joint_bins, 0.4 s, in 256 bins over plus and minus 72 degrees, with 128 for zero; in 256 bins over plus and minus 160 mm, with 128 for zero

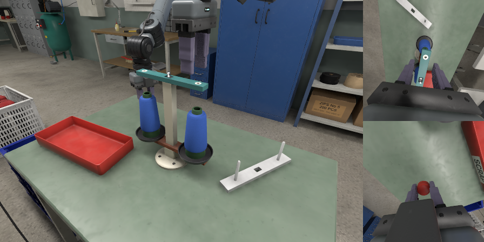R joints -18 -3 -12 83 16 -65 -66, 270 -167 833, -1 0 -100, 88 -48 0, 32. L joints 5 -10 -5 95 -45 -104 -49, 430 101 1051, 0 0 -100, 99 -15 0, 46. Torso joints 709. Base. Camera 832 270 1171, -76 -38 -52, -45 90 -1

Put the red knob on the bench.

139 125 135 97 119 148 133 0 130 133 118 118 130 137 137 16 128 128 128 128
